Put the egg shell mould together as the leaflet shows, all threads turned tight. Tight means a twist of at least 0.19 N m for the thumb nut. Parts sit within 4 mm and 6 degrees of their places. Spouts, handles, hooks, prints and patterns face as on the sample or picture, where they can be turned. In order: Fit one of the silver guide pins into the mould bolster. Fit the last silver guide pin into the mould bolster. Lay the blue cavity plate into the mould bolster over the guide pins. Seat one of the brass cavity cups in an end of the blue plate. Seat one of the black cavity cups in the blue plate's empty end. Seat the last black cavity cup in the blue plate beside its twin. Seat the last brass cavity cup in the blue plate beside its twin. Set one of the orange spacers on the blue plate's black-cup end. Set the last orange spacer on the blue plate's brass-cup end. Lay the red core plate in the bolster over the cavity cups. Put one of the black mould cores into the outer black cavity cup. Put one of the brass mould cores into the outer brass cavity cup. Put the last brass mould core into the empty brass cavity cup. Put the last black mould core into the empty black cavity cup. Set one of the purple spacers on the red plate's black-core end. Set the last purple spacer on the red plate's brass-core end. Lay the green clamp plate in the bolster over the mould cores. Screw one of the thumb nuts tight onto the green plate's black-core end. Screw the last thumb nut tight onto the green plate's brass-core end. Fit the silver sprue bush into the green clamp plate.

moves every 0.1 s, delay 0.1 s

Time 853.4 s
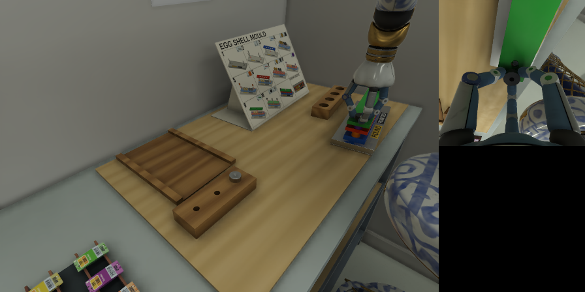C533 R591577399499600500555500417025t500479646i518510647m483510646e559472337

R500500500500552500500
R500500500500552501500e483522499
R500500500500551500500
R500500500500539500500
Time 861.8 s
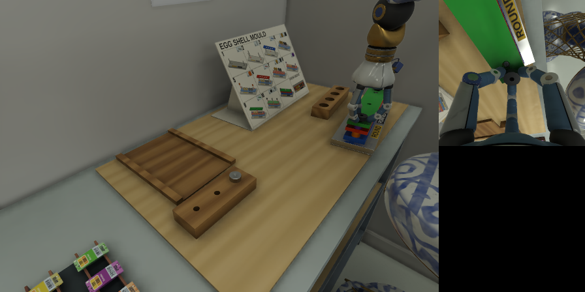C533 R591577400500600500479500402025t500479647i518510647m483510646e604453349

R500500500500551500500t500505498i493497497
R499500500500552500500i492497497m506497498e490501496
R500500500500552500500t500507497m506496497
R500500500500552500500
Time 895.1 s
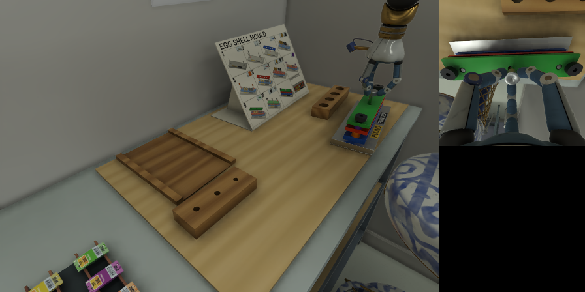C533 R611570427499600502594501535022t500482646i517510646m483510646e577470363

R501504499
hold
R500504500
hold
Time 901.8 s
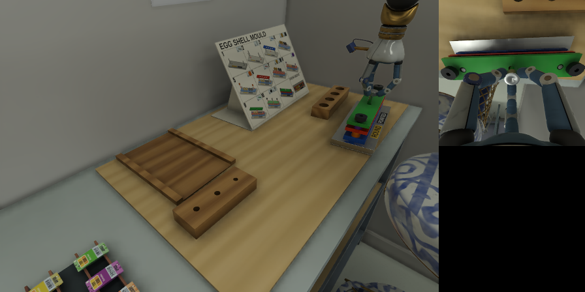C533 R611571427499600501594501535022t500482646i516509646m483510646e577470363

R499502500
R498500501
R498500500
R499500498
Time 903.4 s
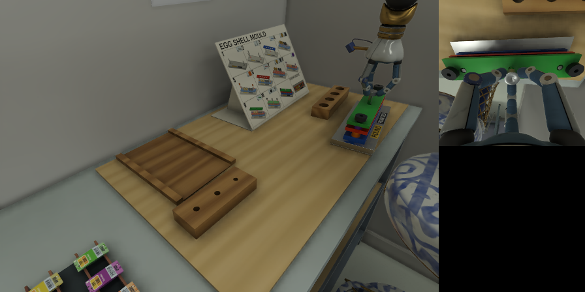C533 R611571427499600500594501535022t500481646i516510646m483510646e577470363

R501503499
hold
R500501500
hold
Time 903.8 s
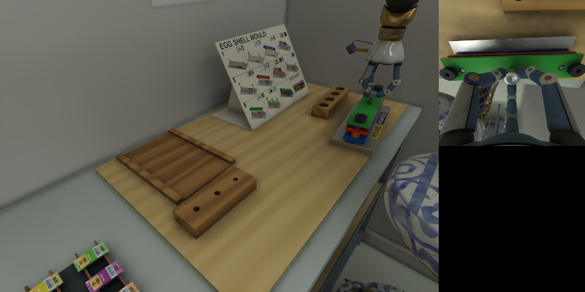C533 R611572427499600500594501535022t500481646i516510646m483510646e577470364

hold
hold
R501503500
R501506500
R500510500
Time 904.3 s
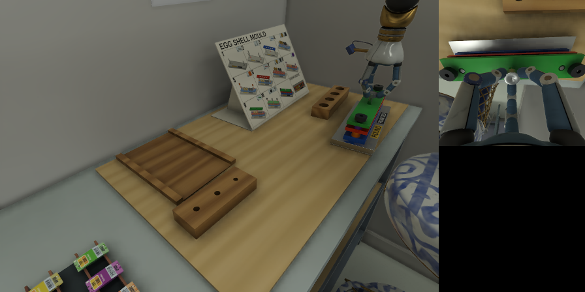C533 R611572427499600500594501535022t500481646i516510646m483510646e577471364

R500512500
R500510501
R500506501
hold
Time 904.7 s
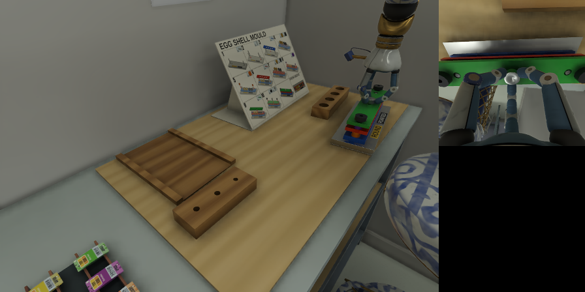C533 R611577427499600500594501535022t500481646i516509646m483510646e577473366

hold
R501500500
hold
hold
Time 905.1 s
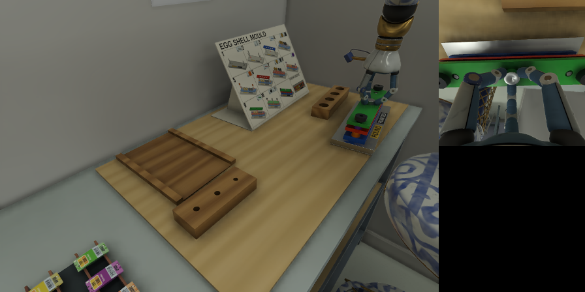C533 R611578427499600500594501535022t500481646i516509646m483510646e577473366

Rt499508496i490495495m510495495
Rt500503499i497498499m504498499
Rt500499500i501500500m499500500
Rt500499500i501501500m499501500
R500500501t500499500i501501500m499501500
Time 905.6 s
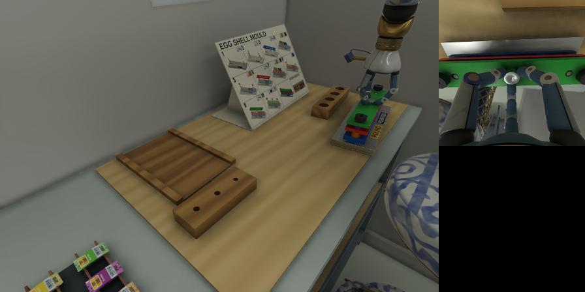C533 R611578427499600501594501535026t500479647i518510647m481510646e577473366

Rt500498500i502501500m498501500
R500500500t500494500i505503500m495503500
Rt500493500i506504500m493505500
Rt500495500m493505500
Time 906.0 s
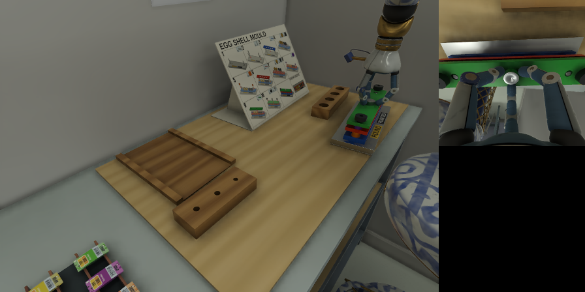C533 R611578427499600501594501535035t500474647i521512647m477513646e577473366

Rm494504500
hold
R500496500
R500491499m503499500
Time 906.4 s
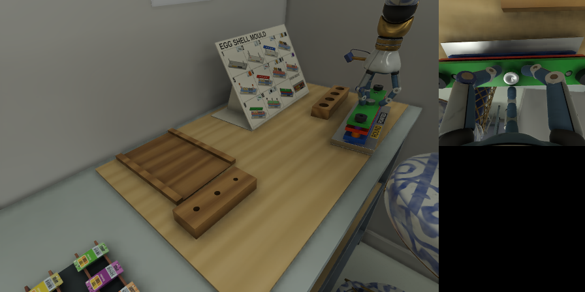C533 R611577427499600501594501535043t500472647i524514647m471516646e577472366

R498484496m504498500e498495490
R495477493
R489470486
R486467479499500499500
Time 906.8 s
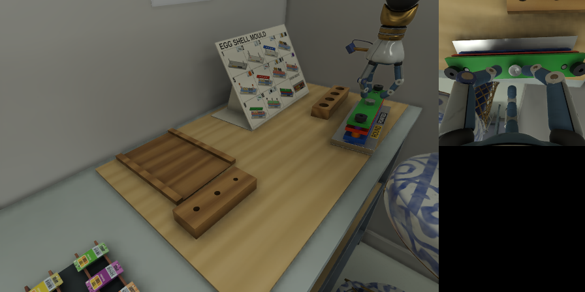C533 R609569424499600501594501535041t500472647i524514647m475515646e576470361

R483467475
R483469475
R486474478
R488479483
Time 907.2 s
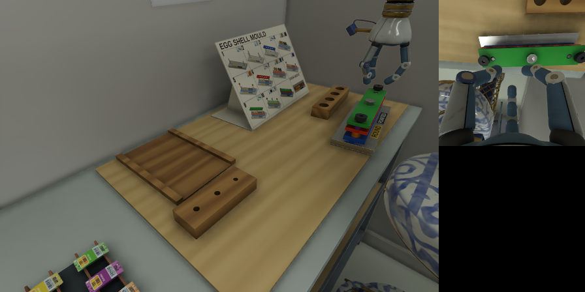C533 R602555414499600501594500535040t500472647i524514647m475515646e578461345

R491486489e500495483
R495492493e499498490
R498496497e499500496
hold
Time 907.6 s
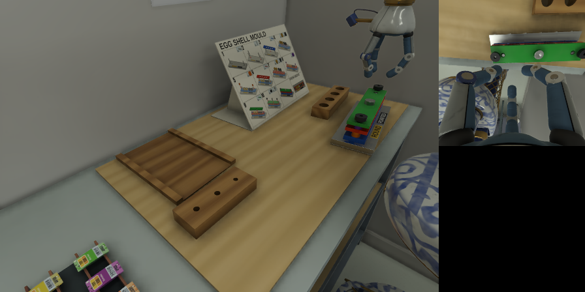C533 R599550409499600500594501535040t500472647i524514647m475515646e579458336

hold
hold
hold
hold
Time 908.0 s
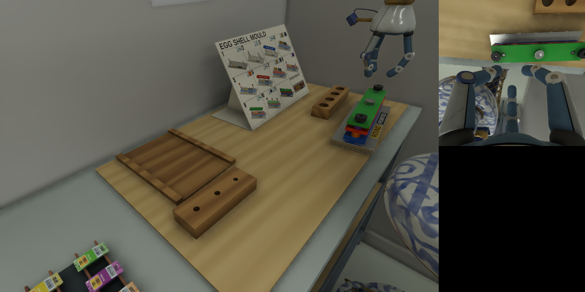C533 R599549409499600500594501535040t500472647i524514647m475515646e579458336

hold
hold
hold
hold
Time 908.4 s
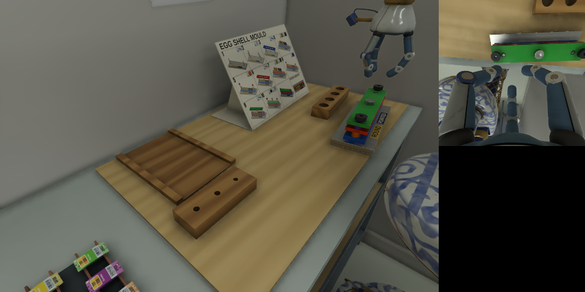C533 R599549409499600500594501535040t500472647i524514647m475515646e579458336

hold
hold
hold
hold
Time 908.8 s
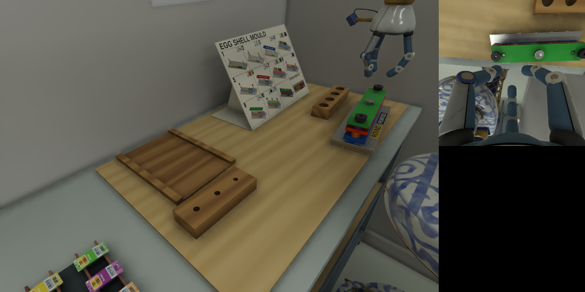C533 R599549409499600500594501535040t500472647i524514647m475515646e579458336

done
